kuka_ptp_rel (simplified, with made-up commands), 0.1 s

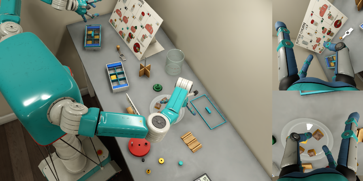R joints 59 54 -64 69 -100 79 -2, 542 -378 58, 1 0 -100, -89 -47 -1, 44, tips 0 -29 123, 91 0 113, 0 28 123, -91 0 113. L joints 70 81 -58 136 -132 68 -32, 490 258 330, 81 -12 -57, -30 -93 -22, 44, tips 0 29 123, 91 0 113, 0 -28 123, -92 0 112. Torso joints 555. Base. Camera -82 -775 1272, 36 43 -83, 77 -63 1

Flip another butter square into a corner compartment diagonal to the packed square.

R: PTP_REL {A1 -0.34, A2 -0.71, A3 -0.19, A4 -1.17, A5 -0.25, A6 -0.67, A7 -0.57}
R: GRIP(43.7)
L: PTP_REL {A1 0.04, A2 -0.09, A3 -0.02, A4 -0.04, A5 0.00, A6 0.06, A7 -0.01}
L: GRIP(44.1)
L: SET_ring({ring_x -1.4, ring_y 0.0, ring_z -1.5})
